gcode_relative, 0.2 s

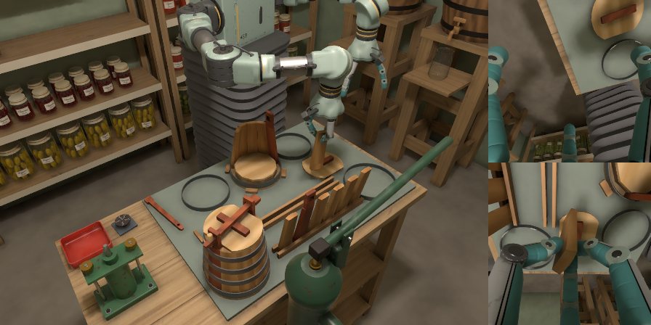R 571 -201 206, -6 2 -100, -81 58 6, 9, tips 0 -17 146, 8 6 144, -8 6 144. L 544 27 277, 0 0 -100, 0 -100 0, 142, tips 0 82 147, 71 -41 147, -71 -41 147. Base. Camera 1027 -977 856, -54 53 -65, 72 69 -4

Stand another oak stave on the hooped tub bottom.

T1 G91 G1 X-15.1 Y-8.6 Z-0.6 A-0.5 B-0.4 C-15.3 S0.0
